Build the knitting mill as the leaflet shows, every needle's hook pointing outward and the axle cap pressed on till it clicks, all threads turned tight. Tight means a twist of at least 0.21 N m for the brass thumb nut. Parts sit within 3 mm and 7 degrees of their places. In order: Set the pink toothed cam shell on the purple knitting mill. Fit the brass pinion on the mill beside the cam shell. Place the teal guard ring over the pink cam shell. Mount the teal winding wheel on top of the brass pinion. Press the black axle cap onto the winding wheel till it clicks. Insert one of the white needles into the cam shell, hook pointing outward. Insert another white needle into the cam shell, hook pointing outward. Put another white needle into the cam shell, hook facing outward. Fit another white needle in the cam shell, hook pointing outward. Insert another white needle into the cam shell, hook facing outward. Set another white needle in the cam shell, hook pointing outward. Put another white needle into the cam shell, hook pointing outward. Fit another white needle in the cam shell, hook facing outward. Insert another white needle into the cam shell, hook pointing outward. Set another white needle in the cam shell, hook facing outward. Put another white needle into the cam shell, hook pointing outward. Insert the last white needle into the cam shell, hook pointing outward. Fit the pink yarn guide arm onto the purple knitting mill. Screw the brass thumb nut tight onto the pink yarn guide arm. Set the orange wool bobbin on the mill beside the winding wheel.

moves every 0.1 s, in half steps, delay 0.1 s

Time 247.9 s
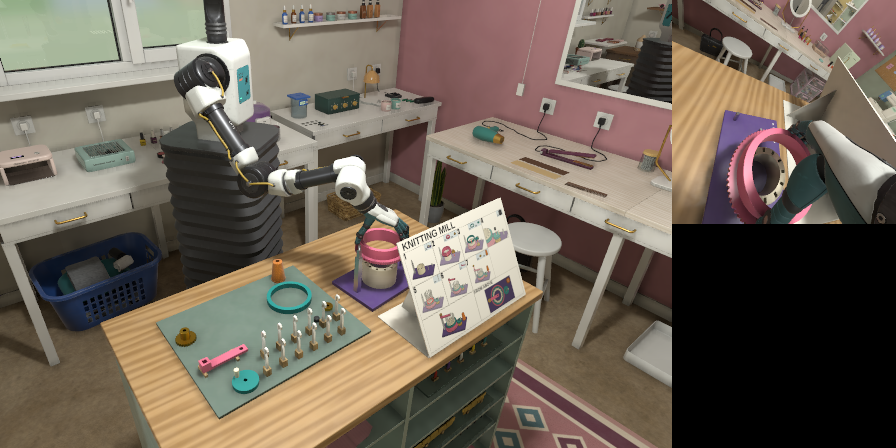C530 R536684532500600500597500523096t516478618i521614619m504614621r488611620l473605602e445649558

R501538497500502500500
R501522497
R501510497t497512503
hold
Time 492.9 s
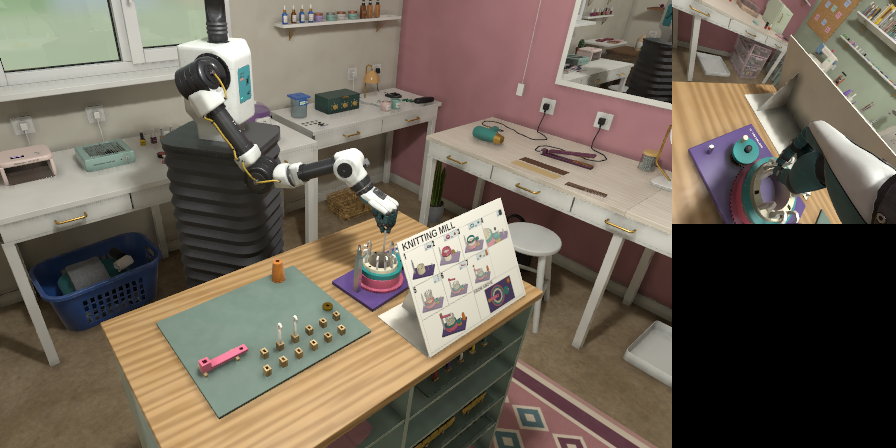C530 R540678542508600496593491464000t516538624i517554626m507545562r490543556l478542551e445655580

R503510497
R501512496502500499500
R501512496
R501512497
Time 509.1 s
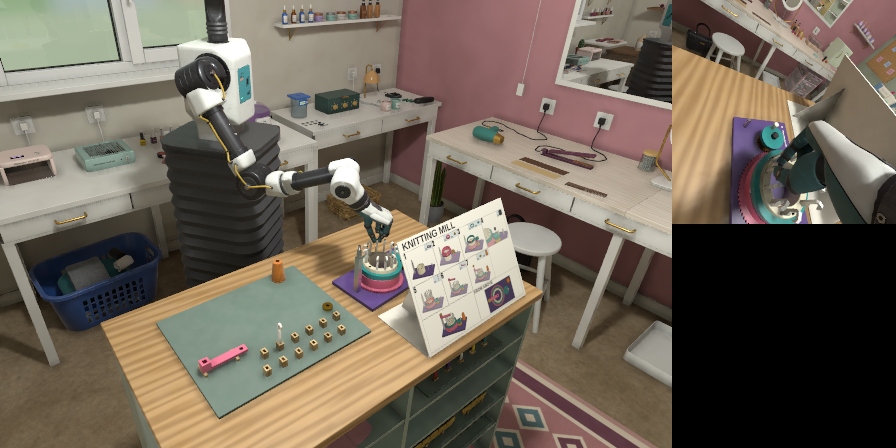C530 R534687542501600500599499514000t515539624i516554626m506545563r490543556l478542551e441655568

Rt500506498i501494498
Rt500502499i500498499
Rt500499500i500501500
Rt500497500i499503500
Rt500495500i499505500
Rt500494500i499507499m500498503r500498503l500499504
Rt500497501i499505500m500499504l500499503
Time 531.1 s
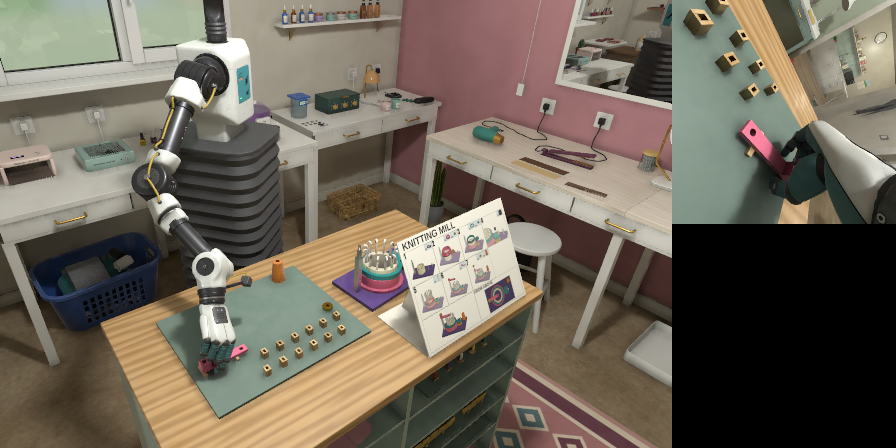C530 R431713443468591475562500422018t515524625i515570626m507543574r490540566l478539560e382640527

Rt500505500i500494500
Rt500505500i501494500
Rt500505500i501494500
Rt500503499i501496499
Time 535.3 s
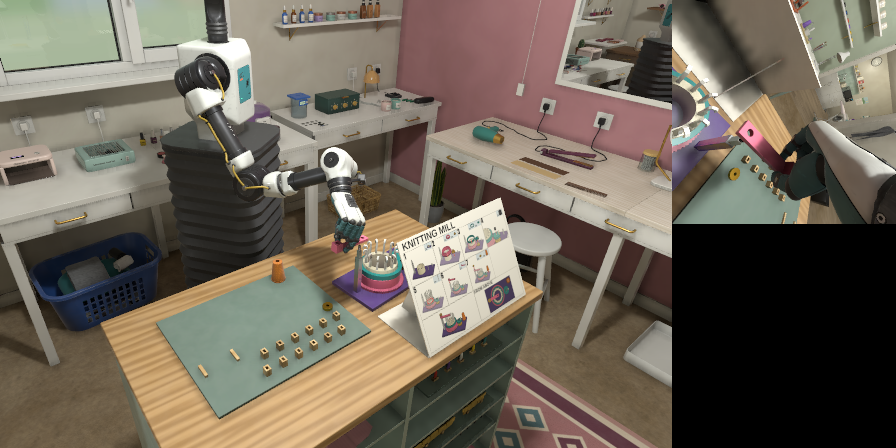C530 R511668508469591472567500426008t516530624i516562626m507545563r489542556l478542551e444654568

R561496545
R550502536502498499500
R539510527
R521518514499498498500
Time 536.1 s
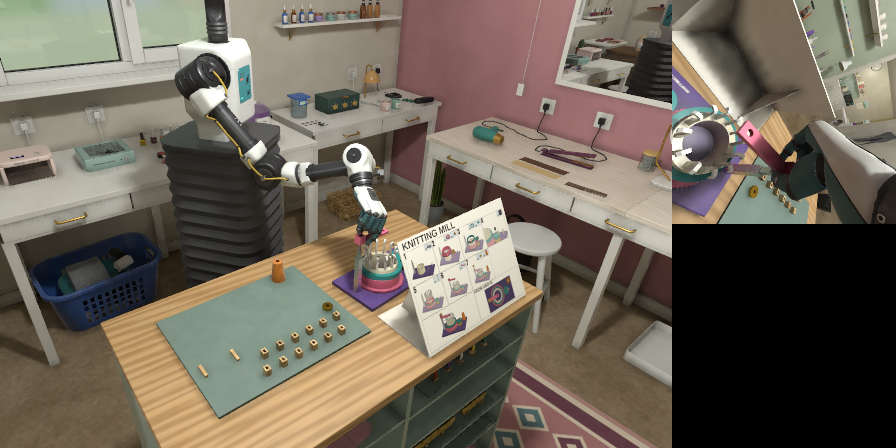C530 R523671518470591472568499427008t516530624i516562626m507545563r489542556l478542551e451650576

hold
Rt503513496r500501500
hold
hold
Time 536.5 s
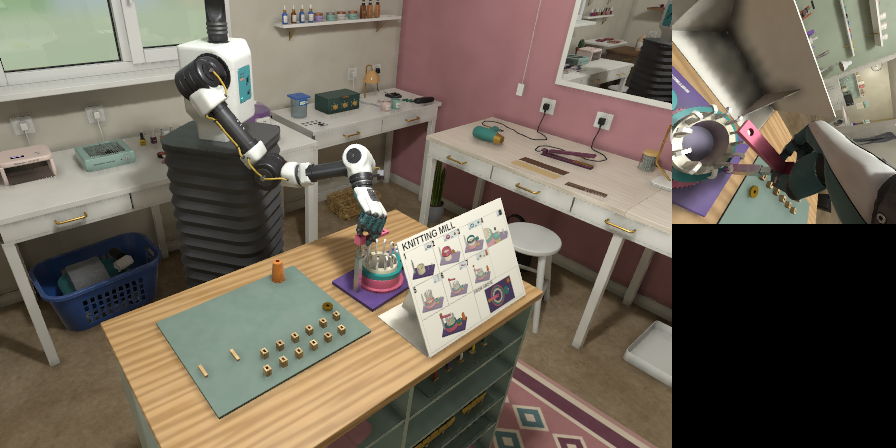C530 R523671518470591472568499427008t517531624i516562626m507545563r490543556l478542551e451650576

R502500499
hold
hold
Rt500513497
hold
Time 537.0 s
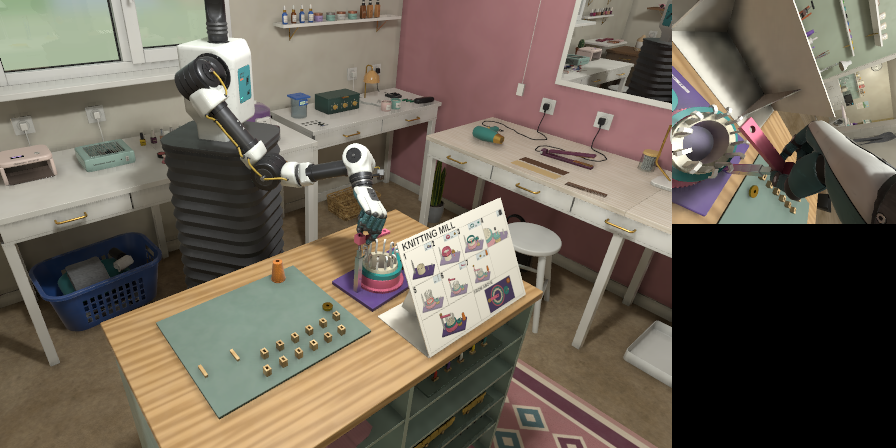C530 R523671518470591472568499427008t518531624i516562626m507545563r490543556l478542551e451650576

hold
hold
hold
hold
R501504497504496499500
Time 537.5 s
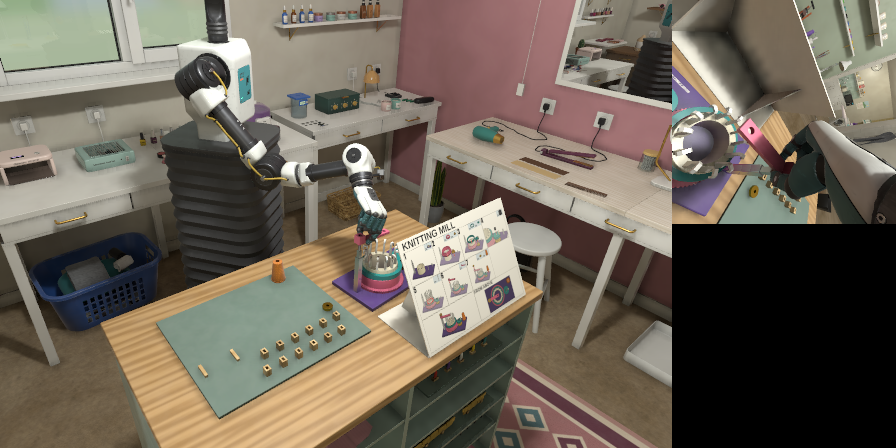C530 R523671518470591472568499427008t517530625i516562626m507545563r490543556l478542551e451650576

R501504497508492497500
R501504496509492497500
R501504496509492497500
hold
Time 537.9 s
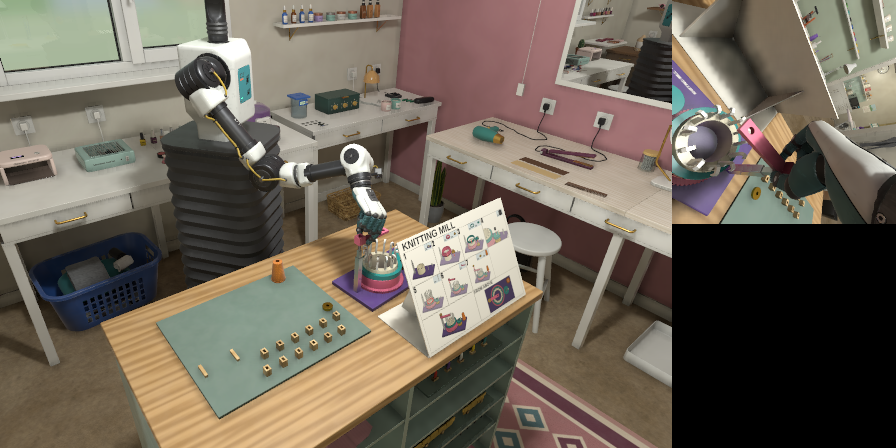C530 R523671518473593475572502430008t517530625i516562626m507545563r490543556l478542551e449651574

R503502497
hold
Rt500513496
hold
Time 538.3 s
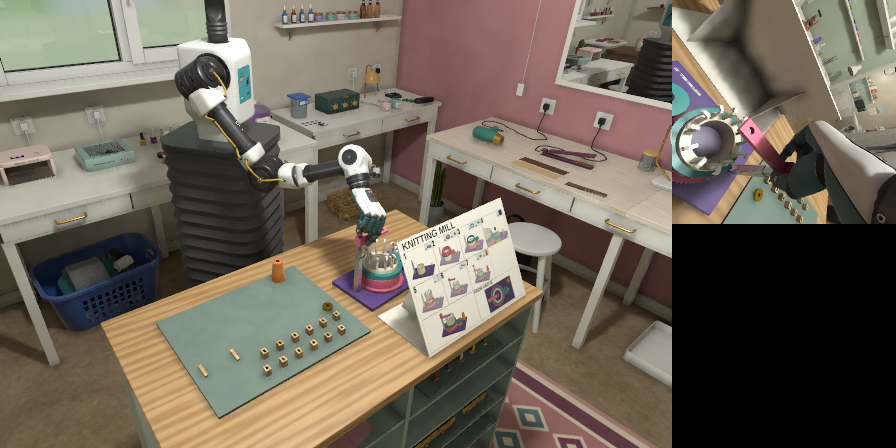C530 R523672518474594476573503431008t517530625i516562626m507545563r490543556l478542551e449651574

hold
hold
hold
R501504497
R501504497502500499500
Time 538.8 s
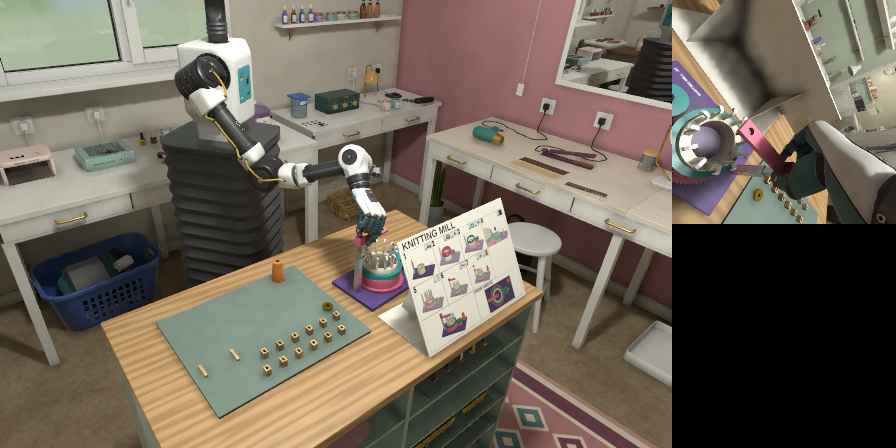C530 R523672518474594476573502431008t516531625i516562626m507545563r490543556l478542551e449651574

R501506497502502499500
R501510496502502499500
R501514497
R501514497
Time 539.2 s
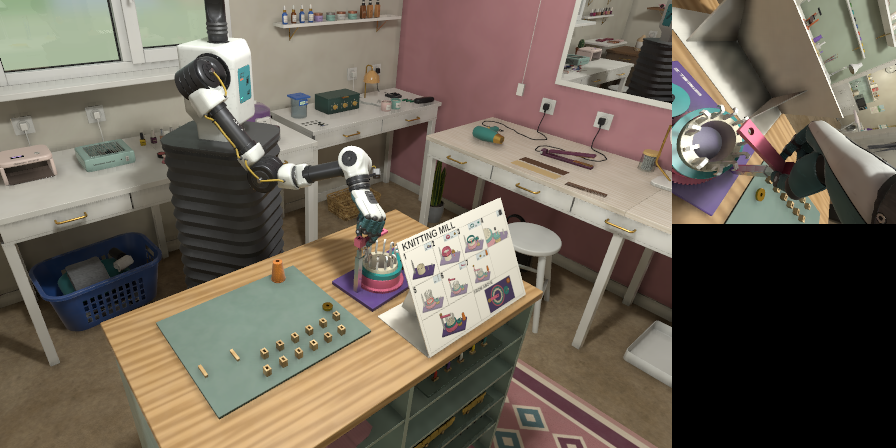C530 R523673518474594477572503431008t516531625i516562626m507545563r490543556l478542551e449651574

R501512497
R503512497
R503514497
R501514497
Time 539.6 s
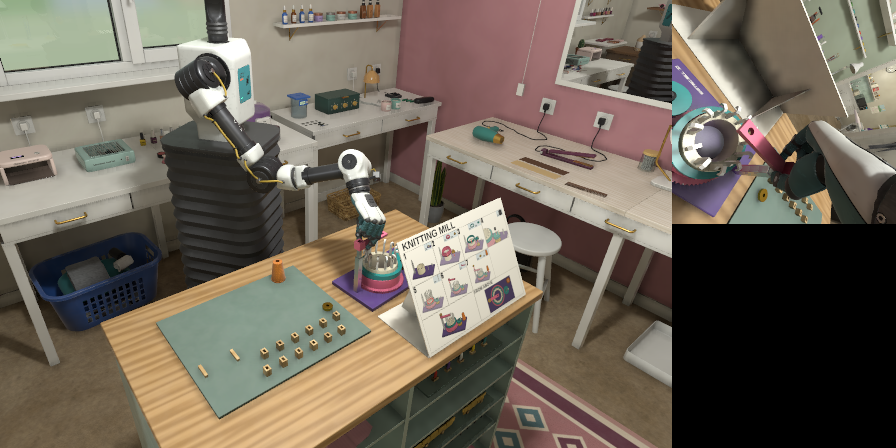C530 R523675518474594477572503431008t516531625i516562626m507545563r490543556l478542551e448652574

R501512497
R501512497
R503512497
R503514497
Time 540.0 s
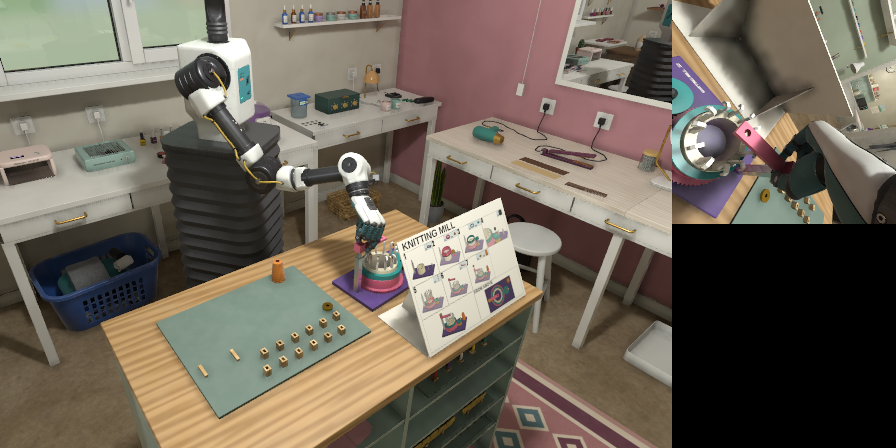C530 R523678518474594477572503431008t516531625i516562626m507545563r490543556l478542551e448652574

R501512497500498500500
R501512497
R501514497500496500500
R501514497
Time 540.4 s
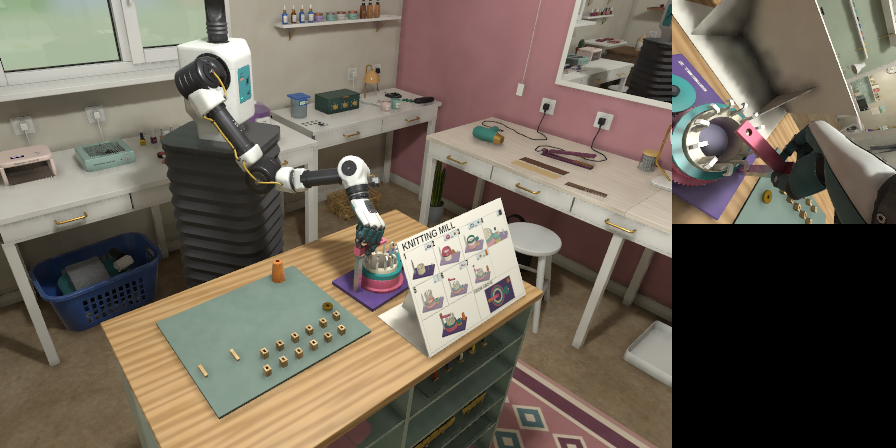C530 R523680518475594477573503431008t516531625i516562626m507545563r490543556l478542551e447653574

R501514497500498500500
R501514497
R501512497
hold
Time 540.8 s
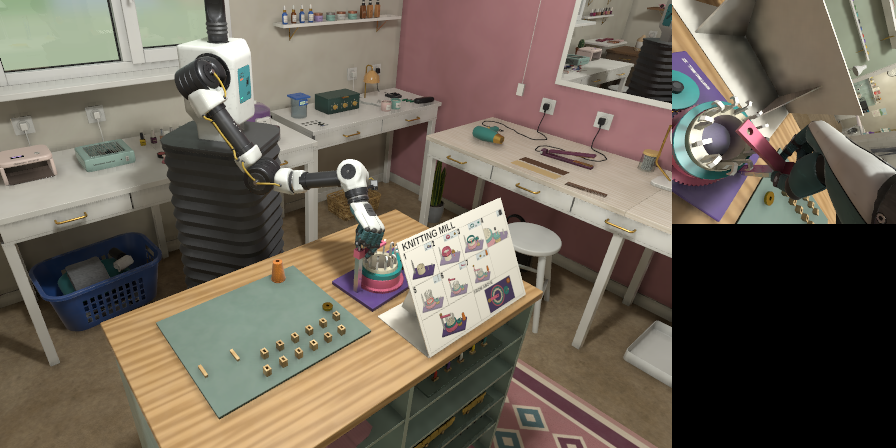C530 R523683518475594476574503433008t516531624i516562626m507545563r490543556l478542551e446653575

hold
Rt499510497i501490497
Rt500503499i501496499
Rt500499500i500501500
Rt500497500i500503500
Rt500495500i500505500
Rt500492500i500508500m500501503r500498503l500499501
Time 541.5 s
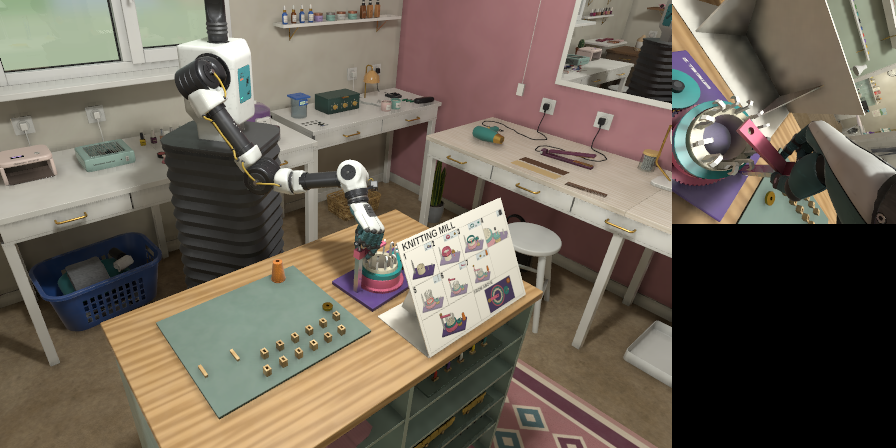C530 R523683518475594476574503433013t516527624i515566626m507545563r490543556l478542551e446653575

Rt500495500m500498507r501497504l501498505
Rt499497500i499503500m500499508r500498506l500499504
Rm499499507l500499503
Rt499500500l500500502
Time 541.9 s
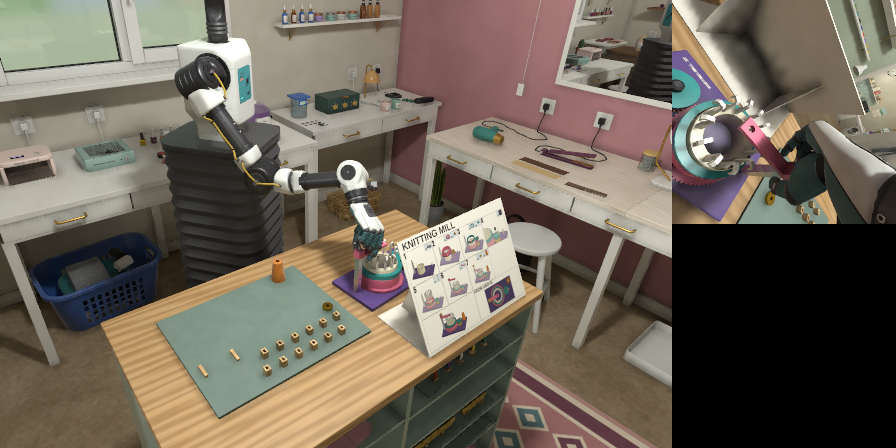C530 R523683518475594476574503433020t515522624i515572626m507543571r490540562l478540556e446653575

R503500497r500500502
R503486497m500500502r500500502l501500502
R501472497r500500502
R501468497r500500502l500500502
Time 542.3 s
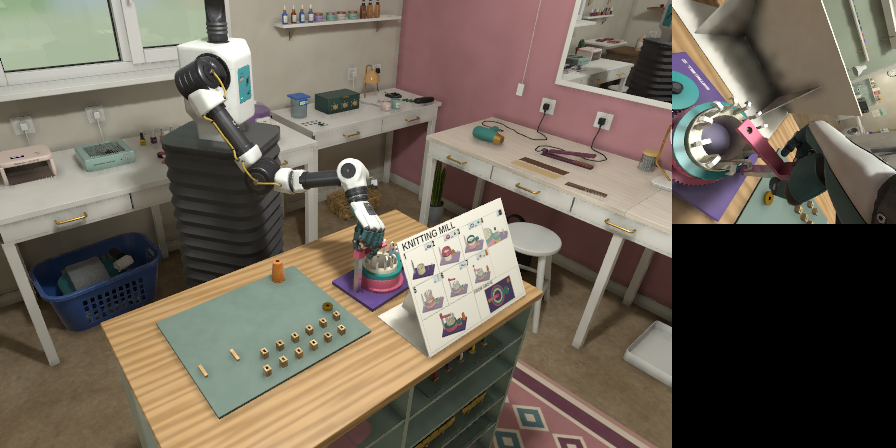C530 R523681518475594476574502433020t515522624i515572626m506543574r490540564l478540558e446653574

R501470497500500500500
R503482497r500500501l500500501
hold
hold
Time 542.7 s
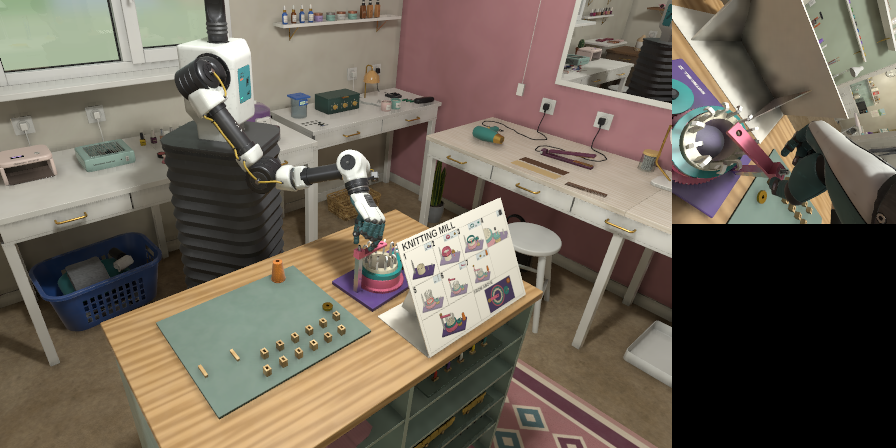C530 R523675518475594476574502433020t515522624i515572626m506543574r490540566l478539559e448652574

R486508484503496497500t500495500i500504500
R468516468508490491500t500494500i500505500
R451528453515484487500
R442536446518482484500
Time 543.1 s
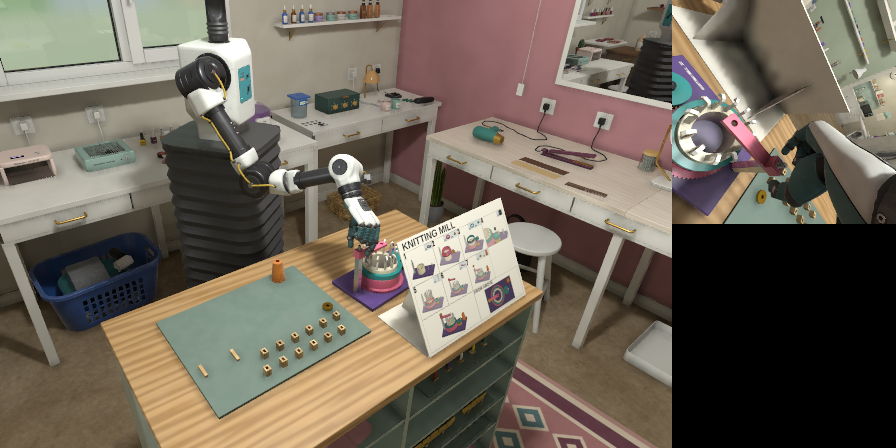C530 R518678514480596479577502436027t515518624i515576626m506543574r490540566l478539559e443655571

R438544441520480485500
R441552444520480485500
R447558448519480487500
R456562458517484488500
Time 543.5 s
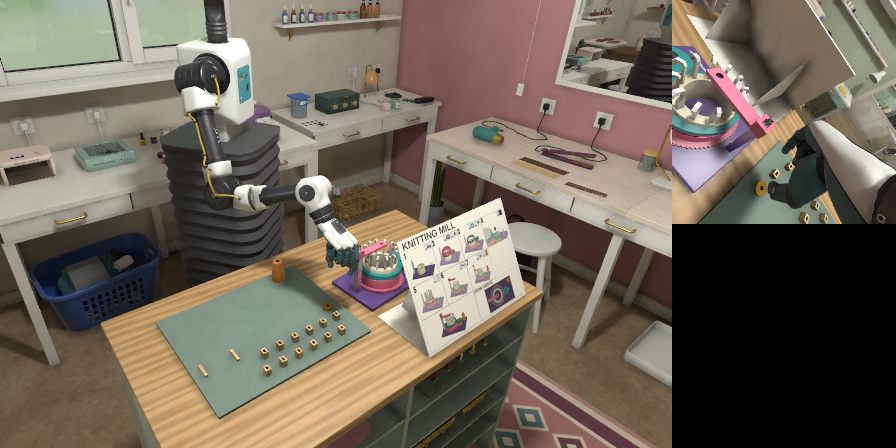C530 R505688503494599490586501449029t515516624i515577626m506543574r490540566l478539559e421658553

R468562466514488491500
R477558476509492495500
R488552483505496496500
R495546491
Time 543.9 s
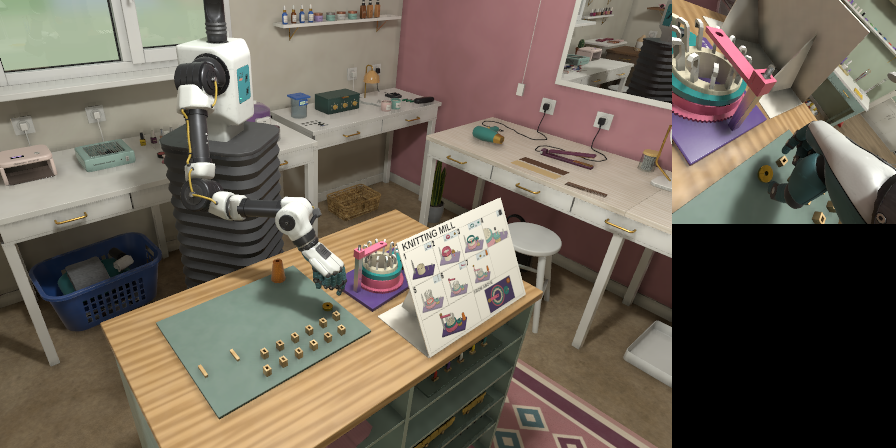C530 R499700497500600499590500456029t515516624i515577626m506543574r490540566l478539559e408655543

R498538494502500499500
R501526496
R501514497
hold
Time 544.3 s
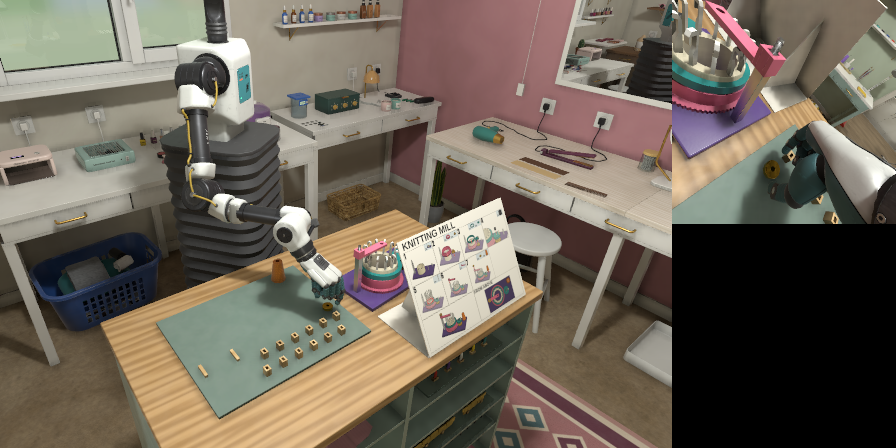C530 R498706496500600500590500456029t515516624i515577626m506543574r490540566l478539559e408656544

hold
R503502497
hold
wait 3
R501516497
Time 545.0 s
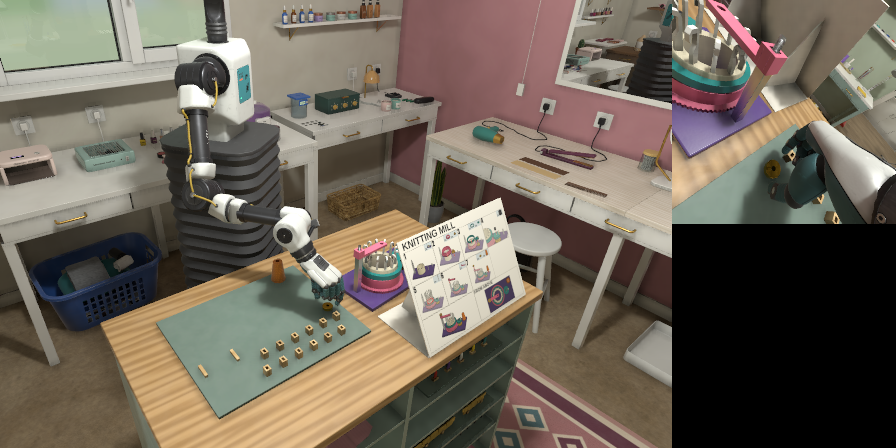C530 R498707496500600500590500456029t515516624i515577626m506543574r490540566l478539559e408656545

R503532495
R503534495501498502500
R503526497
R503514497500500500500
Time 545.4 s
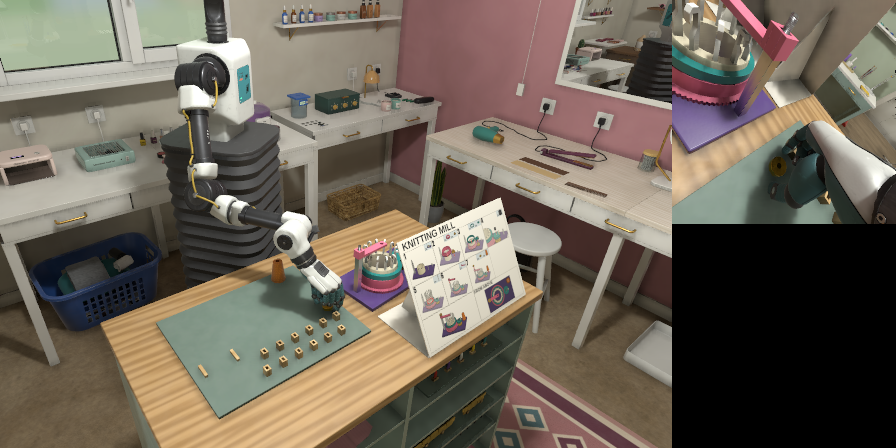C530 R498712496499600500590501457029t515516624i515577626m506543574r490540566l478539559e409657546

R501506497
hold
hold
Rt500507500i500493500
hold
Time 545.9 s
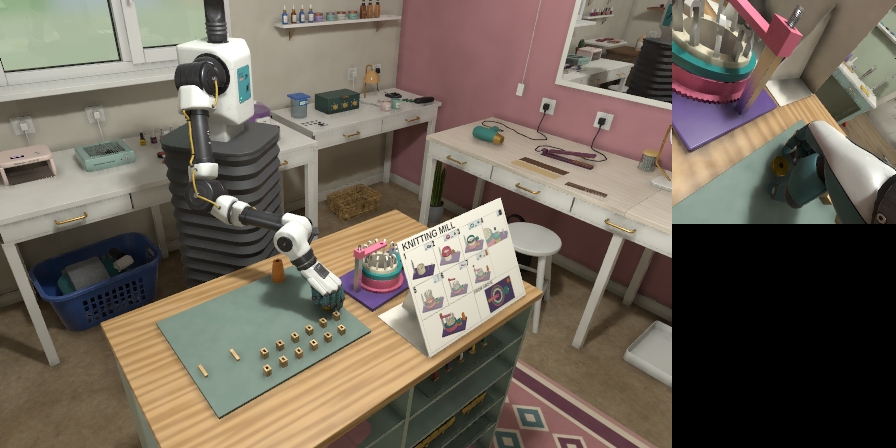C530 R498713496500600500590500457029t515516624i515577626m506543574r490540566l478539559e410657546

Rt500506500i500493500
Rt500505500i500493500
Rt500504500i500493500
Rt500504500i500492500
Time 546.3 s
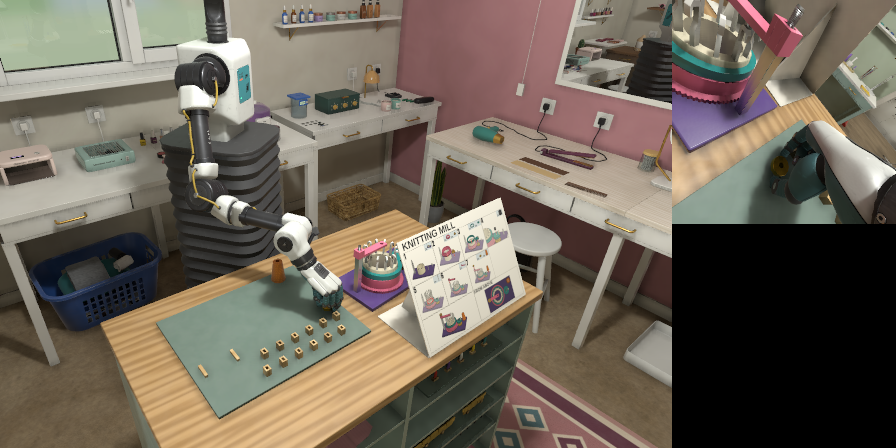C530 R498713496500600500590500457017t515524625i515569626m506543574r490540566l478539559e410657546

Rt500501500i500496499
Rt500505499i501493498m500500499r500500499
Rt501510497i502489496m500500497r500500497l501500498
Rt501513496i502488496
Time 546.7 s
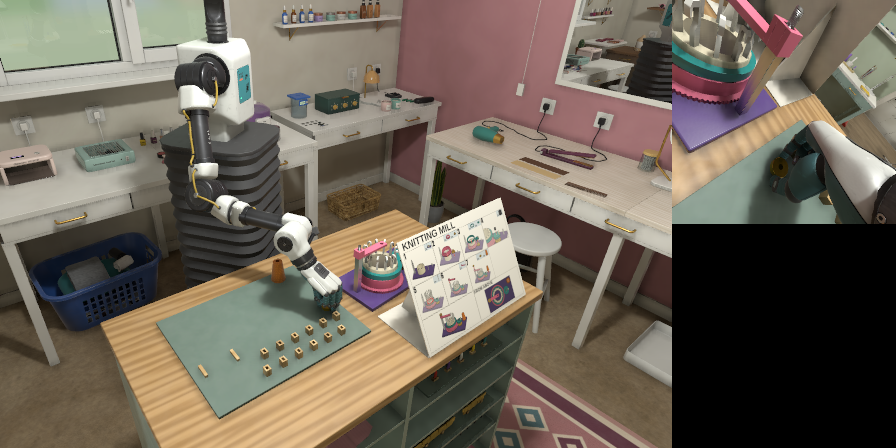C530 R498713496500600500590500457014t515525625i515564626m506543574r490540565l478539559e410657546

Rm500500497r500500497l501501497
Rt501513497m500500497r500500497
Rm500500497l501500498
Ri502488497m500500497r500500497l500500498
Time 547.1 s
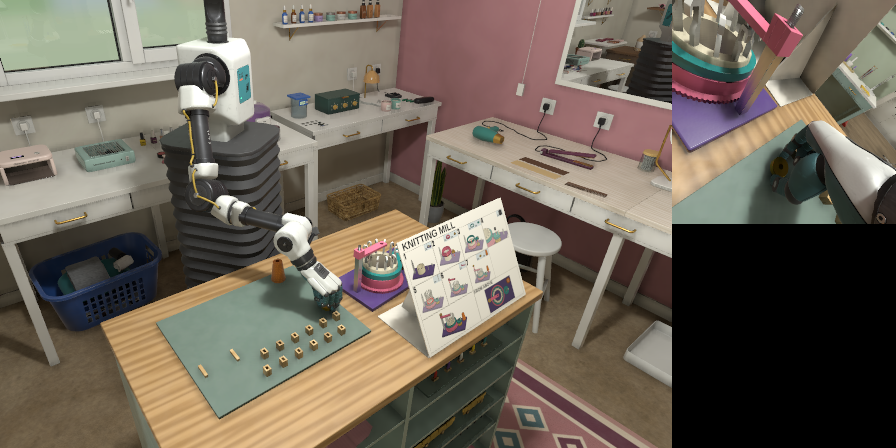C530 R498713496500600500590500457013t515526624i515564625m506543570r490540562l479540556e410657546

hold
R503500497m500500497r500501497l500500498
R503482497
R503460497m500500497r500501498l500501498
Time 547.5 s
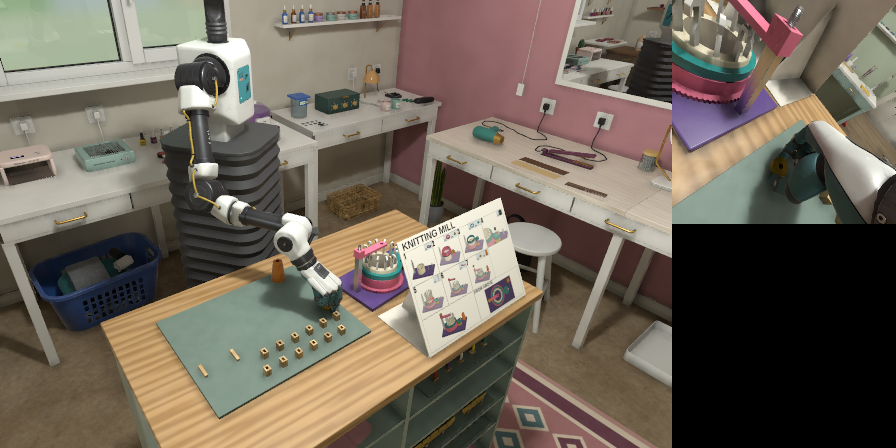C530 R498712496500600500590500457013t515526624i516564626m506543566r490541558l479540553e409657546

R507436502500502500500
R516420509
R525414517500502500500m500501498r500501499l500501499
R533412523500504500500
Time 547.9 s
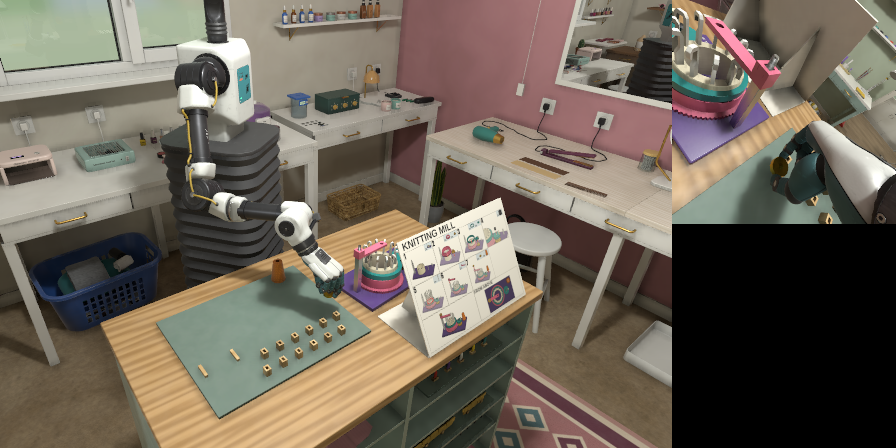C530 R500700498500600500590500456013t515526624i516564626m506543564r490541557l478541552e408656544

R539414529501506502500
R542420532501506502500m500501500r499501499
R545426534500506500500
R545434534502506499500
